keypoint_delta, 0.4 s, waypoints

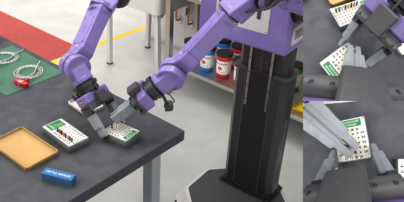R -108 827 1246, 52 76 -37, -58 0 -81, 70. L -93 788 1242, -76 64 -8, -10 0 100, 4. Camera 1702, 1 51 86, 100 -1 0

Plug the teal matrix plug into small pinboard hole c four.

R501505499492502494503502510 L499513499501501496500501505
